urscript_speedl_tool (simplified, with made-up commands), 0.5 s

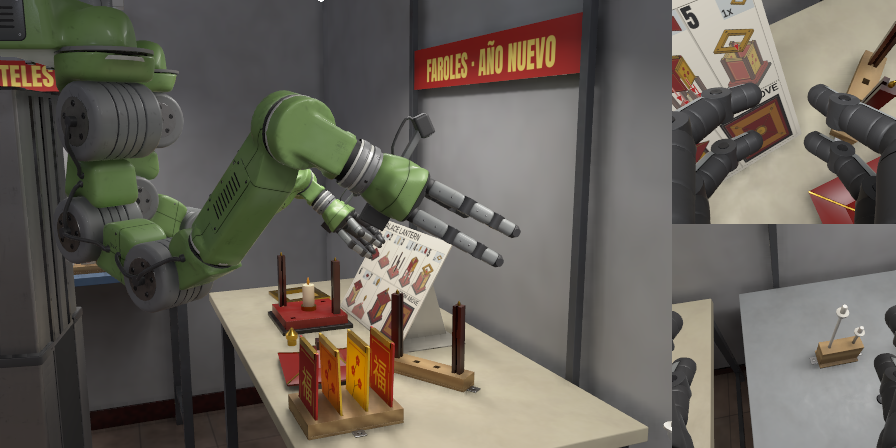R 166 139 755, 86 50 13, 15 -1 -99, 126, tips 18 -74 147, 18 74 147, -18 74 147, -18 -74 147. L 89 315 1537, 74 65 -17, -24 1 -97, 29, tips 18 23 147, 18 -22 146, -18 -23 146, -18 23 147. Base. Camera 576, 0 17 99, 100 2 0

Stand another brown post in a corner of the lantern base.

right: speedl(in_tool([0.000, 0.000, 0.000, 0.00, 0.00, 0.00]), a=5)
right: rq_move(0)
right: set_thumb([0.000, 0.000, 0.000])
right: set_index([0.000, 0.000, 0.000])
right: set_middle([0.000, 0.000, 0.000])
right: set_ring([0.000, 0.000, 0.000])
left: speedl(in_tool([0.114, 0.136, 0.135, -0.27, 0.00, 0.23]), a=5)
left: rq_move(195)
left: set_thumb([0.000, 0.000, 0.000])
left: set_index([0.000, 0.000, 0.000])
left: set_middle([0.000, 0.000, 0.000])
left: set_ring([0.000, 0.000, 0.000])
set_base([0.000, 0.000, 0.000])
